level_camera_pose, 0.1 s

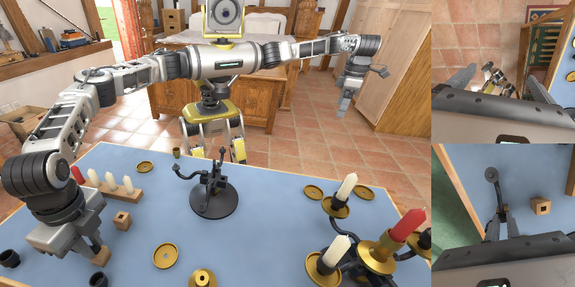R -249 420 211, 4 100 -1, 23 0 97, 15. L 466 322 680, 0 100 0, -45 0 -89, 110. Base. Camera 488, 1 59 81, 100 -1 0
R438605303504600499523500597015 L616581420500600500455500411110 B500500500

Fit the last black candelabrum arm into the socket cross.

R438605303503600499523500597000
